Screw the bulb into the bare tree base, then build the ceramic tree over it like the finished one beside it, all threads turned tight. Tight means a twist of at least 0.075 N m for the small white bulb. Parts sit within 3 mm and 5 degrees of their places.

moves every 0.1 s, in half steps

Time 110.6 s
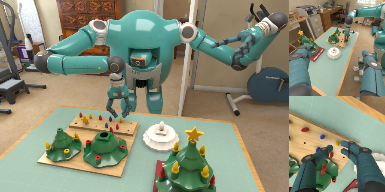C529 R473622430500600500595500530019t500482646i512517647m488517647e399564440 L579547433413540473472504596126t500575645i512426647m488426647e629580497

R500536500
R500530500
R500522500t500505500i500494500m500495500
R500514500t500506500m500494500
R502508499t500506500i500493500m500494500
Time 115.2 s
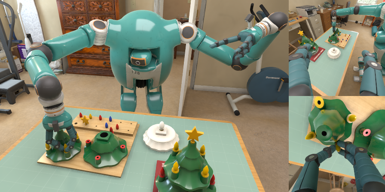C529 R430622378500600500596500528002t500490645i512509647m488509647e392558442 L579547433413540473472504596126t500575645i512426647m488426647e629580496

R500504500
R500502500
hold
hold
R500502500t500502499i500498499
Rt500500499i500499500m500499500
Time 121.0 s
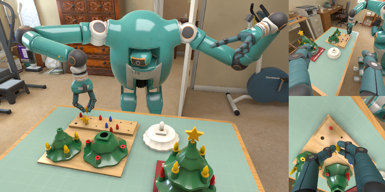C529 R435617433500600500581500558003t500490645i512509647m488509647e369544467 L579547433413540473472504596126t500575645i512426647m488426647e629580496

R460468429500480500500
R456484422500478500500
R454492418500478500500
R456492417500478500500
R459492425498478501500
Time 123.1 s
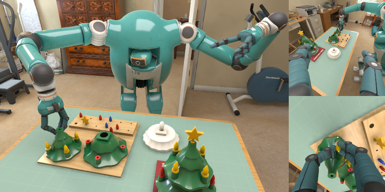C529 R416621399500600500558500581003t500490645i512509647m488509647e374549460 L579547433413540473472504596126t500575645i512426647m488426647e629580496

R500512500
R500512500
R500508500
R500504500
R500502500
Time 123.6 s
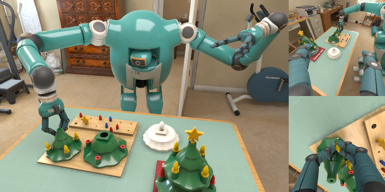C529 R416623399500600500558500581003t500490645i512509647m488509647e374550460 L579547433413540473472504596126t500575645i512426647m488426647e629580496

hold
hold
R500502500t500502499i500498499m500498499
Rt500500499i500499500m500499500
Rt500498500i500502500m500502500
Rt500497500i500503500m500503500
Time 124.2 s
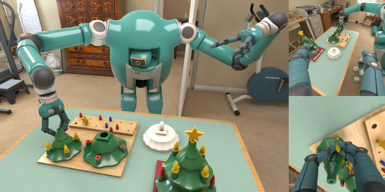C529 R415623399500600500558500581004t500488645i512510647m488510647e374550460 L579547433413540473472504596126t500575645i512426647m488426647e629580496

Rt500496500i500505500m500505500
Rt500494500i500507500m500507500
Ri500507500m500507500
Ri500504500m500504500
R500498500
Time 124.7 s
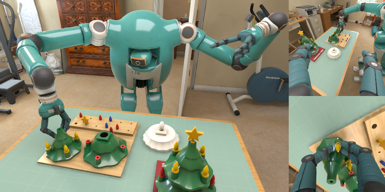C529 R415623399500600500558500581019t500482645i512518647m488518647e374550460 L579547433413540473472504596126t500575645i512426647m488426647e629580496

R500488500t500499500
R500476500
R500468500
R501464502
R504468518500506500500
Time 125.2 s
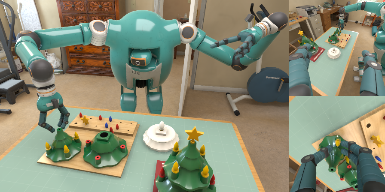C529 R416616399500600500558500581019t500481645i512518647m488518647e373548461 L579547433413540473472504596126t500575645i512426647m488426647e629580496

R507476535500514500500
R512492555502522499500
R516504568502528499500
R517510577502532499500
R517512577500532500500
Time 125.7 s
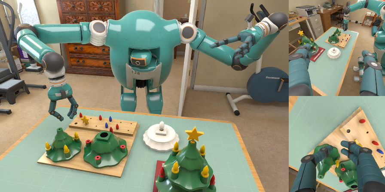C529 R419615417500600500577500564019t500481645i512518647m488518647e368542469 L579547433413540473472504596126t500575645i512426647m488426647e629580496

R518512576500530500500
R518510574502530499500
R515510571502530499500
R512510563502526499500
R511506547502520499500
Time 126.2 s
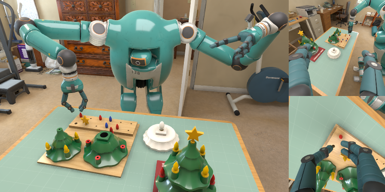C529 R423617436500600500591500542019t500481645i512518647m488518647e365536477 L579547433413540473472504596126t500575645i512426647m488426647e629580496

R508504531502514499500
R503502516
hold
R500500500500500500500
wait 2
R500518500
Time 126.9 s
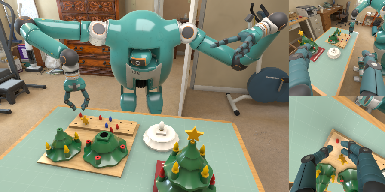C529 R424618439500600500593500537019t500481645i512518647m488518647e365535478 L579547433413540473472504596126t500575645i512426647m488426647e629580496

R498534501
R499540503
R500536500
R500528500e502512493
R500522500t500504500i500495500m500495500e502506493
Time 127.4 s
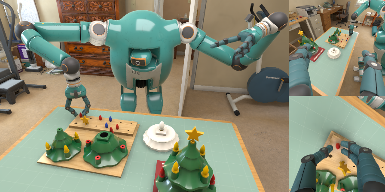C529 R424626439500600500593500537019t500481645i512518647m488518647e365540476 L579547433413540473472504596126t500575645i512426647m488426647e629580496

R502514499t500505500i500494500m500494500
R500508500t500505500m500494500
Rt500505500i500494500m500494500
R500502500t500505500i500494500m500494500
Rt500505500i500494500m500494500
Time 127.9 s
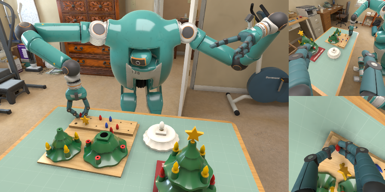C529 R424629439500600500593500538007t500487646i512511647m488511647e365541475 L579547433413540473472504596126t500575645i512426647m488426647e629580496

Rt500501499i500499499m500496499
Rt500503498i500497498m500497498
Rm500498498
R498500501t500505499i500496499
R500488500t500504499
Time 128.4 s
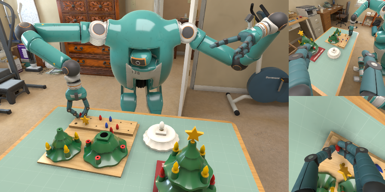C529 R424629439500600500593500538003t500489645i512510646m488508646e365541475 L579547433413540473472504596126t500575645i512426647m488426647e629580496

R502470499
R503446495500502500500
R508432485500506500500
R522434459500516500500
R537448431500526500500
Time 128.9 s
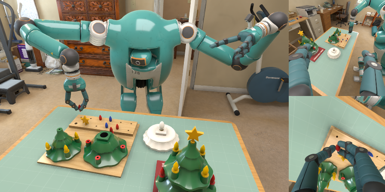C529 R427615434500600500595500532003t500489645i512510647m488508646e366537475 L579547433413540473472504596126t500575645i512426647m488426647e629580496

R547470413502532499500
R551490405502534499500
R553498403500536500500
R551498404499536498500e562534425
R551498404497536499500
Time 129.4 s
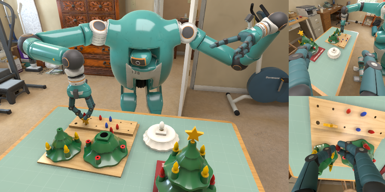C529 R440611409500600501600500500003t500489645i512510647m488508646e380550453 L579547433413540473472504596126t500575645i512426647m488426647e629580496

R551498404498536501500
R551500404500536500500
R551498404500536500500
R549500406498534501500
R545500414498532501500
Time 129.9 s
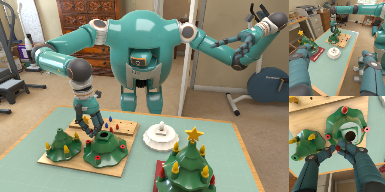C529 R453610385500600501595500469003t500489645i512510647m488508646e403555436 L579547433413540473472504596126t500575645i512426647m488426647e629580496

R535500432497524499500
R522500453497516499500
R511500475498508501500
Ri500495498m500499500
hold
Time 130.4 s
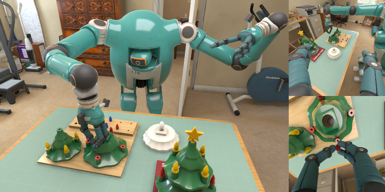C529 R460610371500600500589500453003t500489645i512510647m488508646e415555431 L579547433413540473472504596126t500575645i512426647m488426647e629580496

hold
hold
R499510498
R501522496
R500530494
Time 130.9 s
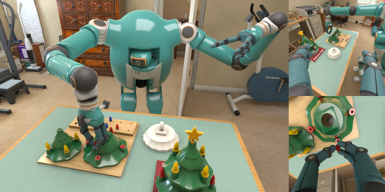C529 R460613371500600500589500454003t500489645i512510647m488509647e415556431 L579547433413540473472504596126t500575645i512426647m488426647e629580497

R500530494
R499530496
R499528498
R500522500
R500514500
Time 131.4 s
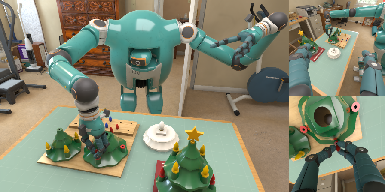C529 R460620370500600500589500454003t500489645i512510647m488509647e417560431 L579547433413540473472504596126t500575645i512426647m488426647e629580497

R500512500
R500510500
R500508500e498498501
R500506500e497496499
hold
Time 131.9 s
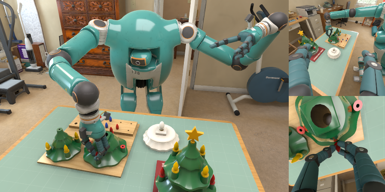C529 R460623370500600500589500454003t500489645i512509647m488509647e417560431 L579547433413540473472504596126t500575645i512426647m488426647e629580496

hold
hold
hold
Rt500503499i500497499
R500502500t500501500i500499500m500499500
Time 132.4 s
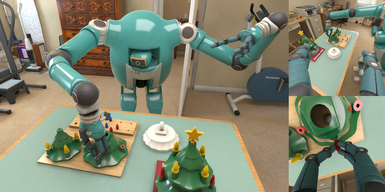C529 R460623370500600500589500454003t500489645i512509647m488509647e416560431 L579547433413540473472504596126t500575645i512426647m488426647e629580496

Rt500499500i500501500m500501500
Rt500498500i500502500m500502500
Rt500496500i500504500m500504500
Rt500495500i500505500m500505500
Rt500495500i500507500m500508500
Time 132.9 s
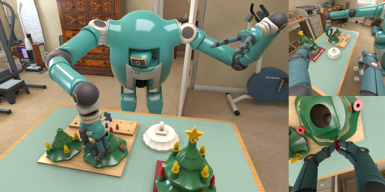C529 R460623370500600500589500454010t500485646i512513647m488512647e416561431 L579547433413540473472504596126t500575645i512426647m488426647e629580496

Ri500504500m500506500
hold
R500498500t500499500
R500488500
R500476500
